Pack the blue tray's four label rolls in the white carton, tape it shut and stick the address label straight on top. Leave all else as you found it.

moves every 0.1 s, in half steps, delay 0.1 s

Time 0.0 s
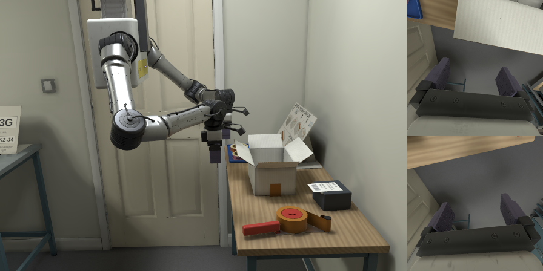C516 R509607551500600500499500400094e441564505 L524612637500600500499500400094e488571710

hold
B501500496
B503500487
B506500473
B510500460
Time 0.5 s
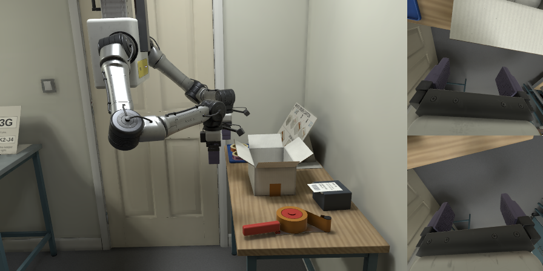C516 R507607549500600500497500400094e440564505 L524612634500600500497500400094e490571709

B513501448
B515501439
B517501431
B519503426
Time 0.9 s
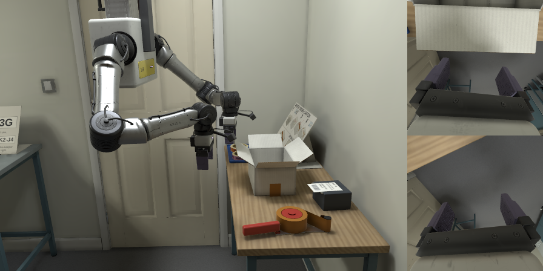C516 R498607534500600500481500402094e426564502 L529612616500600500481500402094e505571697

B519505423
B518505424
B517505427
B516506432
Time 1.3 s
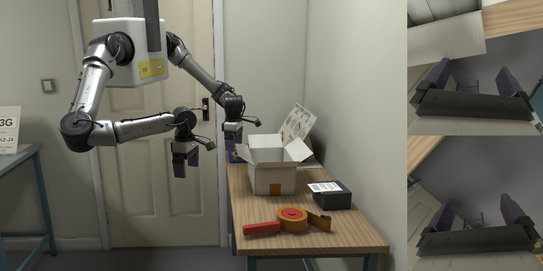C516 R479607517500600500457500410094e399564504 L529612588500600500457500410094e528571670

B514506439
B511506449
B508505461
B505503473
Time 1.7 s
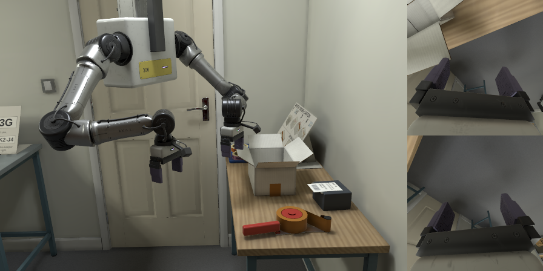C516 R466607510500600500443500418094e385564510 L526612573500600500443500418094e538571654

B502501487
hold
hold
hold
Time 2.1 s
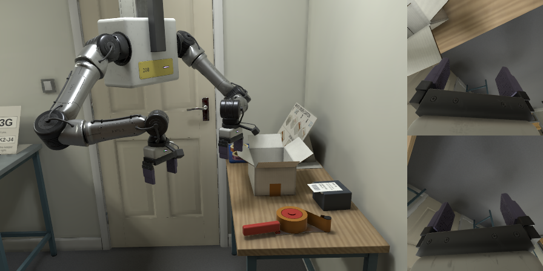C516 R464607509500600500441500419094e382564511 L526612571500600500441500419094e539571651

hold
hold
L504500513500498500500
L511500528501496502500
L523500554501494504500
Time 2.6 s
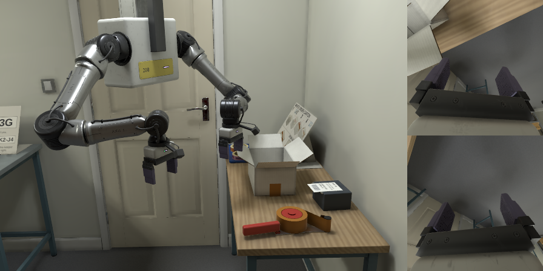C516 R464607509500600500441500419094e382564511 L526612573500600500442500418094e540571654

L532500576501490504500
L539500601502488506500
L543502614502486506500
L547502619504486505500
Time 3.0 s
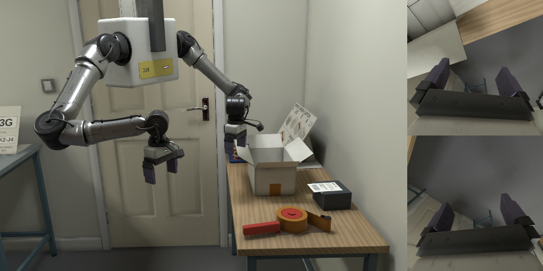C516 R464607509500600500441500419094e382564511 L533611590496600501448498414094e544571674

L547502619504486507500e516472621
L547500619502484508500
L550500621502484506500
L548500621504486505500
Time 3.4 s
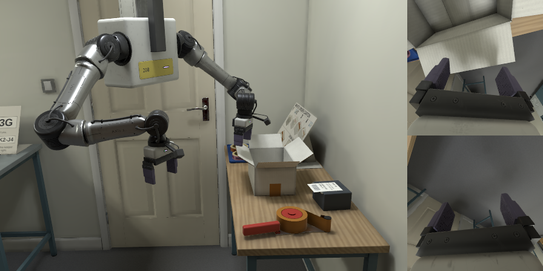C516 R464607509500600500441500419094e382564511 L543612616491600501459498409094e546564700

L547502619504486507500
L547500619502484508500
L547500619502484506500
L547500619502486506500
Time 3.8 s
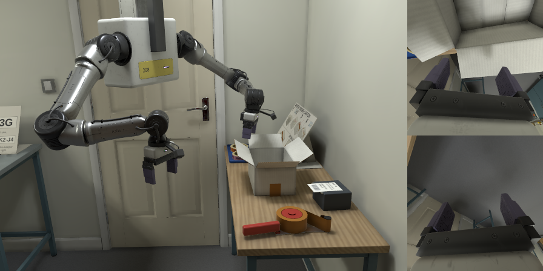C516 R464607509500600500441500419094e382564511 L552612638487599502468498405094e544556717

L547502619502486506500
L549500619504484505500
L549500619504484507500
L547500619502486508500
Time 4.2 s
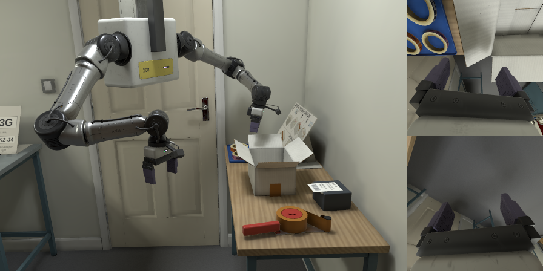C516 R464607510500600500441500419094e382564511 L563612667482598502480498402094e540536738

L547500619502486506500
L547504619504486505500
L545510618504486505500
L540528609502486506500
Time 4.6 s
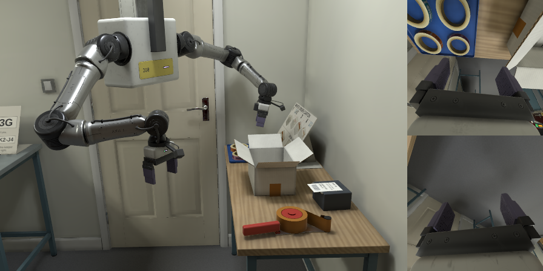C516 R464607510500600500441500419094e382564511 L572612690478597501489499401094e538526744

L532546597501488504500
L522566577
L512580559502496501500
L505592543
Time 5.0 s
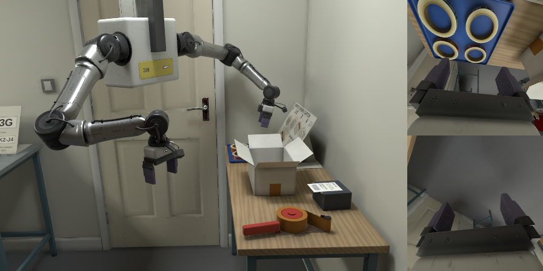C516 R464607510500600500441500419094e382564511 L579621711475597500497499400094e536526745

L502596533e500568473
L501594529
L501584525
L497566518
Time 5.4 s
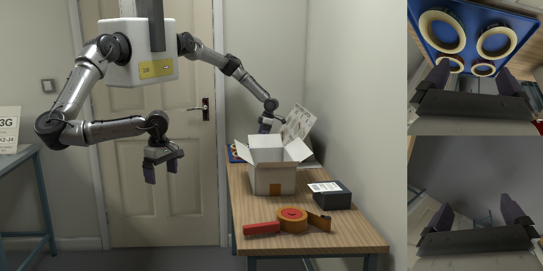C516 R464607510500600500441500419094e382565511 L580643720474597500499500400094e536544738

L499542509
L501520504
hold
hold
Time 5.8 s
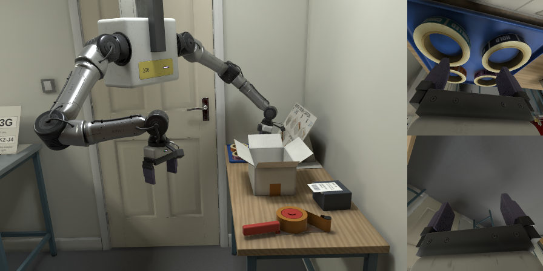C516 R464607509500600500441500419094e382565511 L580650722474597500499500400094e535548735

hold
L498512499
L498526499
L498540499
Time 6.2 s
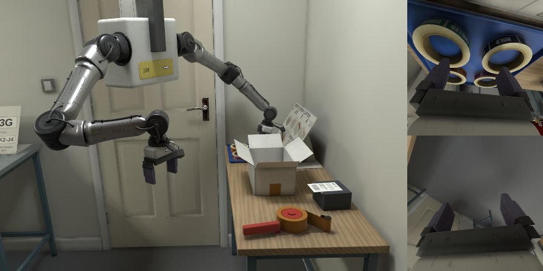C516 R464607510500600500441500419094e382565511 L580652722474597501498500400094e535549735

L499546498500500500460
L499542498500500500460
L500532500500500500460
L501518502500500500460
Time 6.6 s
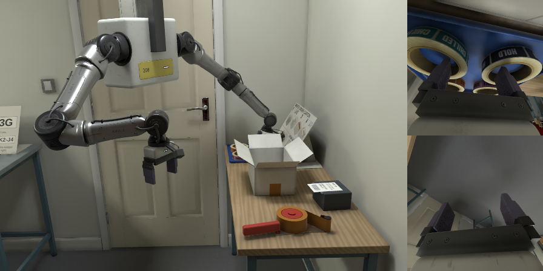C516 R464607509500600500441500419094e382565511 L580661722474597500498500400081e535559727

L502506499500500500460
L502500499500500500460
L500500500500500500460
L498500501500500500460
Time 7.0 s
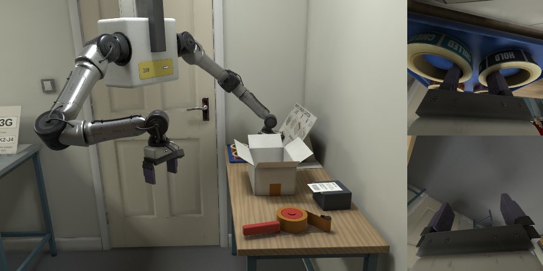C516 R464607509500600500441500419094e382565511 L580662722474596500498500400049e535560726

L498500501500500500460
L500500500500500500461
hold
hold
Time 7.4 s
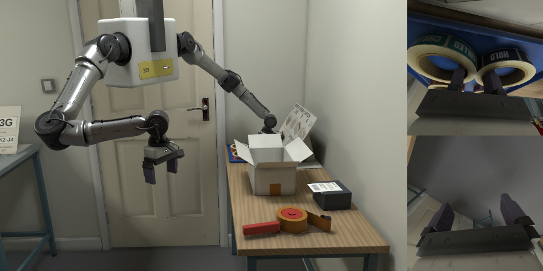C516 R464607509500600500441500419094e382565511 L580662722474597500498500400037e535559726

hold
L500488500
L500472500
L502444501
L501422498
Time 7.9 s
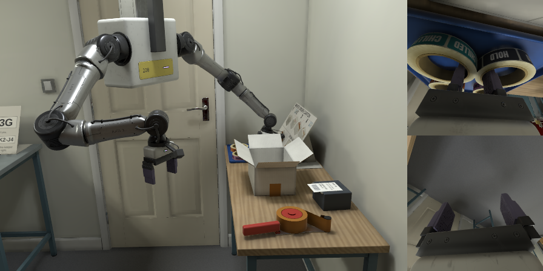C516 R464607509500600500441500419094e382565511 L580660722474597501498500400037e535557729

L501406489
L498396480
L498390465
L498388453
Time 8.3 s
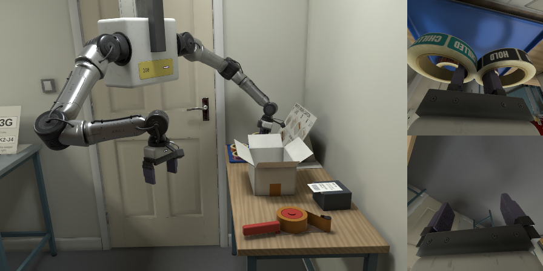C516 R464607509500600500441500419094e382565511 L580641720474597501498500400037e535541740

L497392436
L496402420
L495426403
L493452389
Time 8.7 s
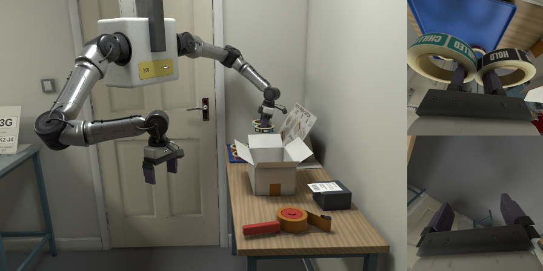C516 R464607510500600500441500419094e382565511 L579617704474597501498500400037e537526744

L494476376e520544464
L492490373
L494496372
L493500375
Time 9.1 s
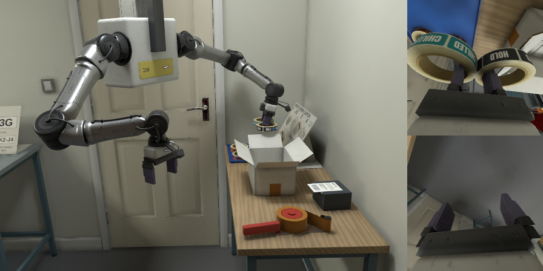C516 R464607509500600500441500419094e382564511 L578612682474596501498500400037e541534738

L493500375499500498500
L493500375
L493498375
L494500376
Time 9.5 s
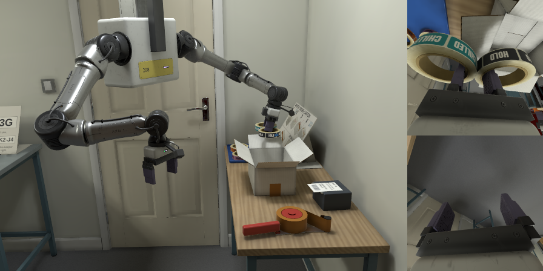C516 R464607510500600500441500419094e382564511 L576612652474597501498500400037e547551717

L492506379
L492512385
L494526404
L496536426
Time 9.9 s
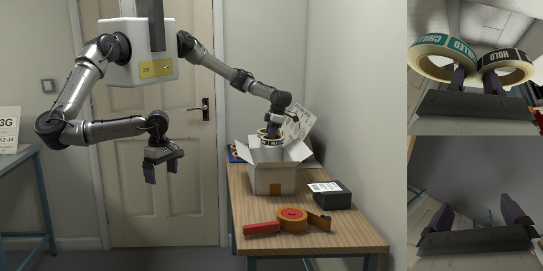C516 R464607509500600500441500419094e382564511 L575614629474597501498500400037e550558701

L498534453
L498524473
L501512489
hold
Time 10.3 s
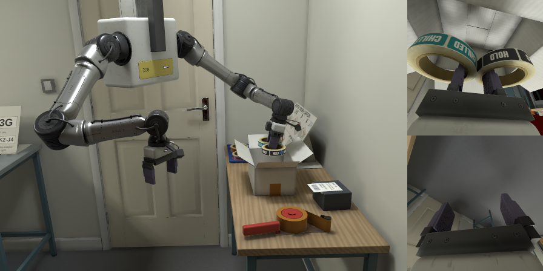C516 R464607509500600500441500419094e382564511 L574621618474597501498500400037e550563689

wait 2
L500498500
hold
L500502500e504494501
L500514500
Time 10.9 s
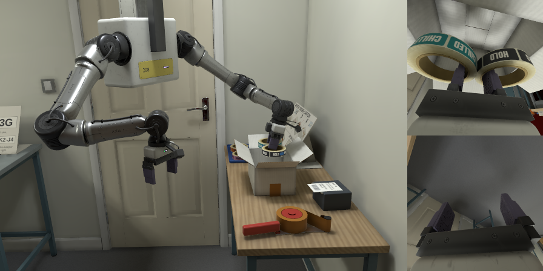C516 R464607509500600500441500419094e382564511 L574621617474597501498500400037e549563689

L502534501
L500562500
L500582500
L499592498
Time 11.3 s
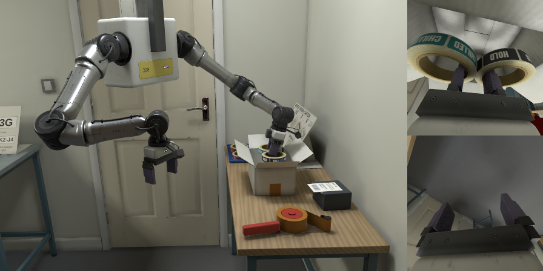C516 R464607510500600500441500419094e382564511 L574631617474597500498500400037e548565687

L500596500
L500594500
L500582500
L500562500
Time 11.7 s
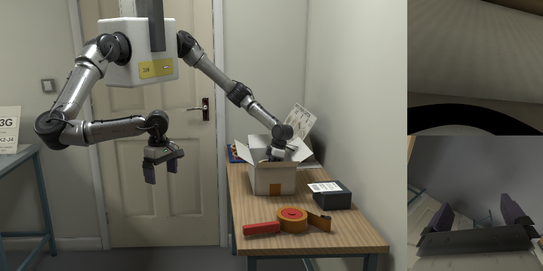C516 R464607510500600500441500419094e382564511 L574651617474597501498500400037e544571679

L500544500500500500521
L501532502
L500522500
L500510500
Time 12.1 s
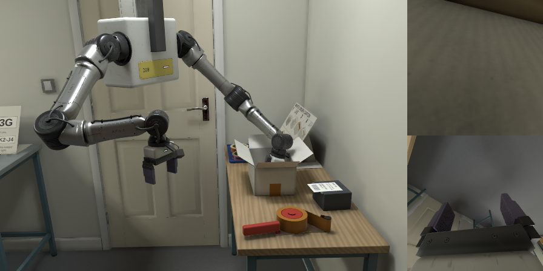C516 R464607509500600500441500419094e382564511 L574661617474596500498500400048e540574670

hold
hold
hold
hold
L500488500
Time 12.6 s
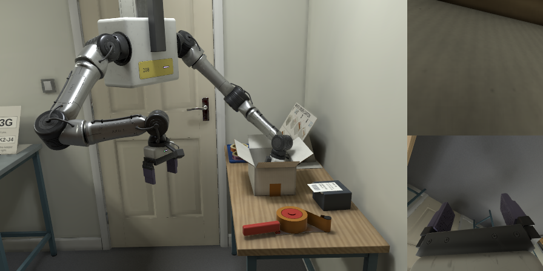C516 R464607509500600500441500419094e382564511 L574661617474597500498500400058e540574670

L502472499
L502446501
L500422500e525476553
L500398500e530466558
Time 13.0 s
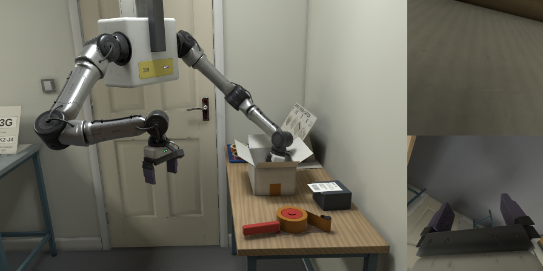C516 R464607509500600500441500419094e382564511 L574655617474597500498500400058e542573675

L500382500500500500500
L501376502
L498378507501500502536
L492386530
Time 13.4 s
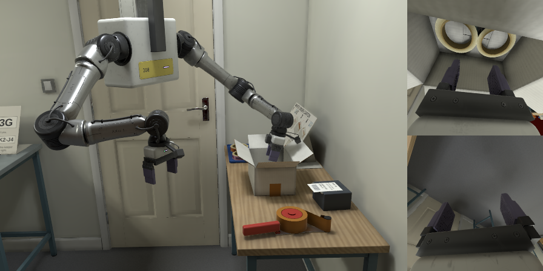C516 R464607509500600500441500419094e382564511 L574631617475597500498500400058e548566687

L484402557
L476438591
L469472610
L467492619e477452618
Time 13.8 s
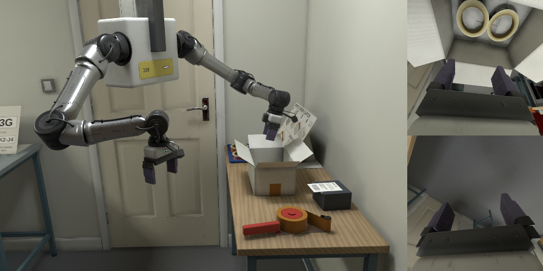C516 R464607509500600500441500419094e382564511 L571611629475597501498500400080e550558703

L468500621
L468502623
L466504621
L466504621
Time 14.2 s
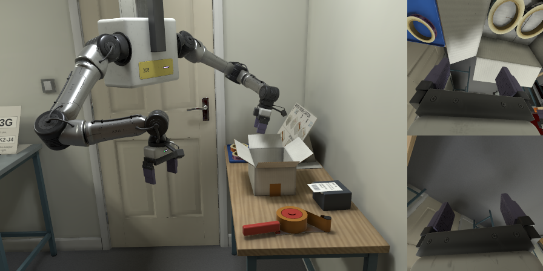C516 R464607509500600500441500419094e382565511 L564611654474597501498500400094e544547727

L468504621
L470502620
L468504621
L467510619
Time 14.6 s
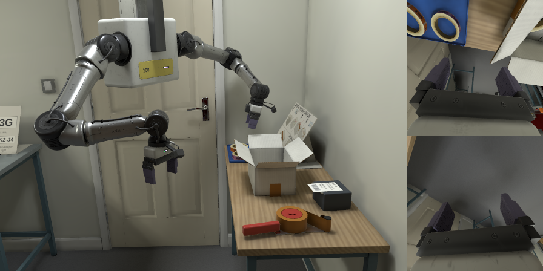C516 R464607509500600500441500419094e382565511 L557611680474597501498500400094e537527744

L471518616
L475536604
L481554589
L486570569
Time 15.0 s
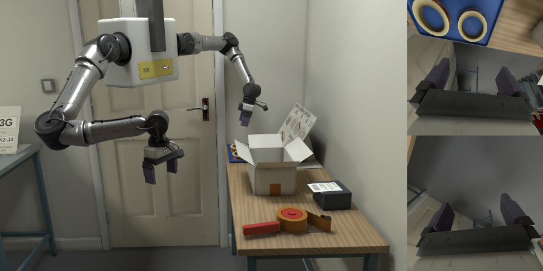C516 R464607510500600500441500419094e382565511 L551616704474597501499500400094e534509749

L491578553
L496586541
L500590534
L500588527
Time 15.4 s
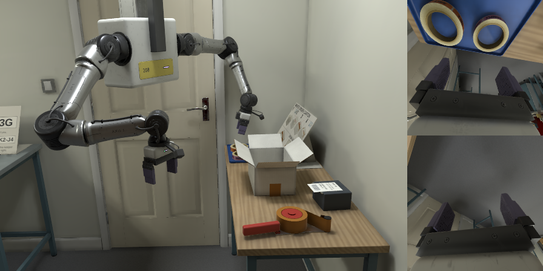C516 R464607510500600500441500419094e382565511 L549632717474597500499500400094e533518749

L499578525
L500558519
L502536512
L502516506
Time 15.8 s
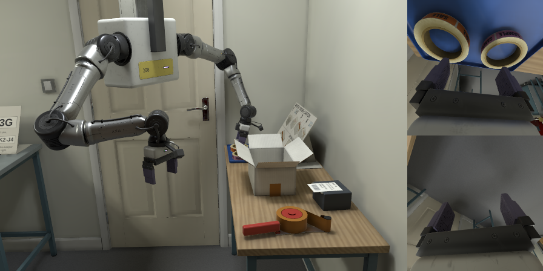C516 R464607509500600500441500419094e382565511 L548649722474596500498500400094e531533747

hold
hold
hold
L502512499
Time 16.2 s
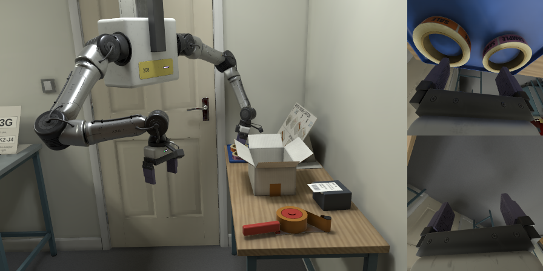C516 R464607509500600500441500419094e382565511 L549651723474597501498500400094e531534747

L501526498
L499538498
L498544501500500500460
L500542500500500500460
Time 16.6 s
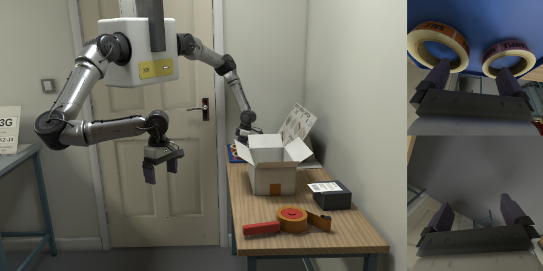C516 R464607509500600500441500419094e382565511 L549657723474597501499500400094e530539746

L500532500500500500460
L500516500499500498460
L500504500499500498460
L500500500500500500460
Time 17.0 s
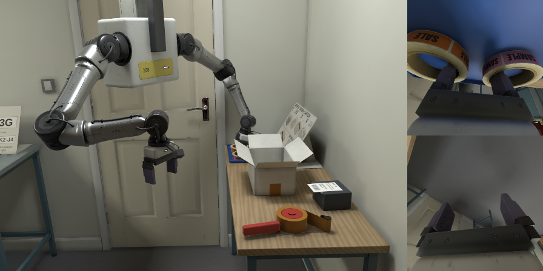C516 R464607509500600500441500419094e382565511 L549662723474597500499500400066e528545743

L500500500500500500460
L500500500500500500460
L500500500500500500460
L500500500500500500460
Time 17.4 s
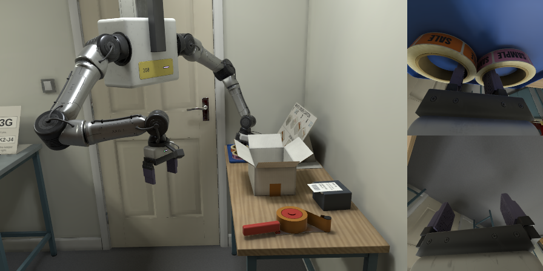C516 R464607509500600500441500419094e382565511 L549662723474597500498500400039e528545743

hold
hold
L500498500
L500488500
L500470500
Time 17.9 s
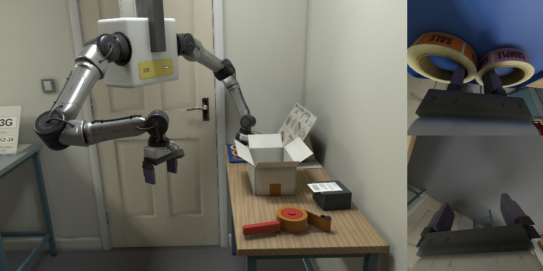C516 R464607509500600500441500419094e382565511 L549662723474597500498500400038e528545743

L502444501
L503420497
L505404488
L508396477
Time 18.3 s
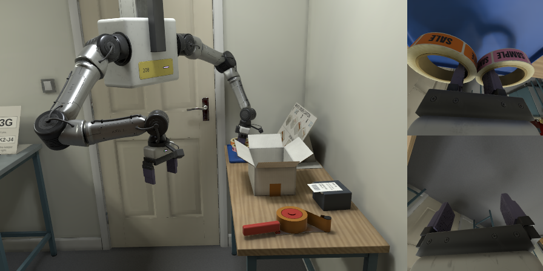C516 R464607510500600500441500419094e382565511 L549649722475597500498500400038e530535747

L510390464
L512386450
L516392435
L519406419
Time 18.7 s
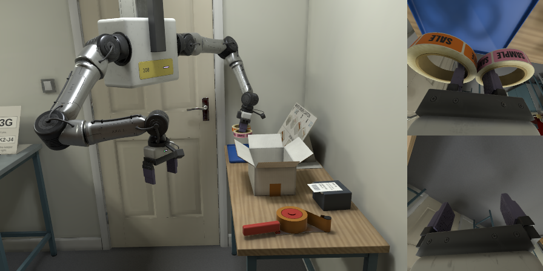C516 R464607510500600500441500419094e382565511 L551625713475597500498500400038e534515749

L524432401
L526456387
L528480379
L530494374e521606458
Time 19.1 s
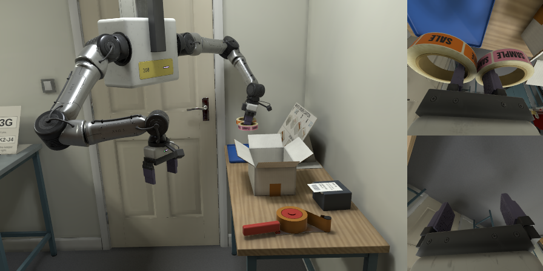C516 R464607510500600500441500419094e382565511 L556612692474597500498500400038e535515748

L530500374
L530498374
L529500376
L531500376
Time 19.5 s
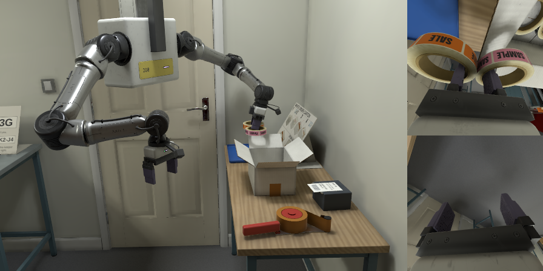C516 R464607510500600500441500419094e382564511 L562612665474597500498500400038e540538737

L531500376
L529500376
L528504379
L528510385
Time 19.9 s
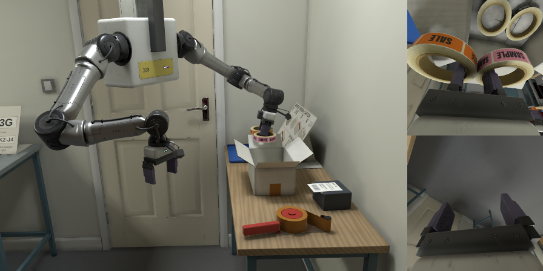C516 R464607510500600500441500419094e382564511 L569613639474597500498500400038e547554715

L523524403
L516536424
L513536452
L507528475
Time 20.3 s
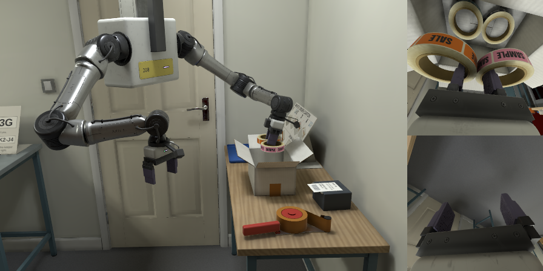C516 R464607509500600500441500419094e382564511 L573618619474596500498500400038e550562693

L503514491
L501504498
hold
hold
hold
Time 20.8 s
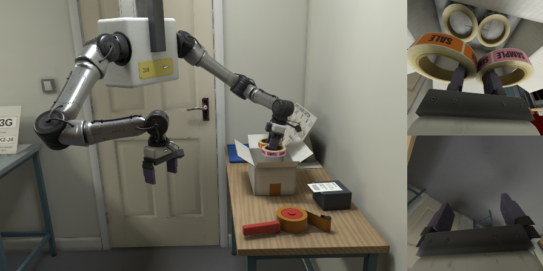C516 R464607509500600500441500419094e382564511 L574621617474597500498500400038e549563689

hold
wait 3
L500510500
L500522500
L500544500
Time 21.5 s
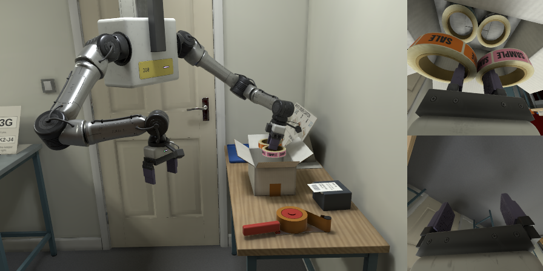C516 R464607510500600500441500419094e382564511 L574623617474597500498500400038e549564689

L500564500
L500580500e486520475
L500584500e487520471
L500578500
